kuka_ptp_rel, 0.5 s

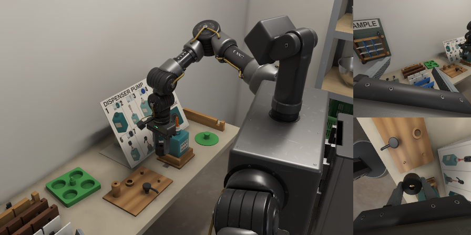R joints 107 37 -126 111 -61 3 -88, 487 -291 920, 0 0 -100, 93 -38 0, 45. L joints -12 47 55 139 -59 9 -117, 423 391 1168, 83 -56 -7, -54 -76 -36, 110. Torso joints 757. Camera 14 769 1758, 31 -80 -52, -93 -37 1

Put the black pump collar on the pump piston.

R: PTP_REL {A1 8.04, A2 7.39, A3 1.35, A4 1.00, A5 -7.05, A6 6.23, A7 -26.46}
R: GRIP(38.7)
L: PTP_REL {A1 0.08, A2 0.18, A3 0.02, A4 -0.06, A5 0.01, A6 0.03, A7 0.18}
SET_torso({t1 -1.3})
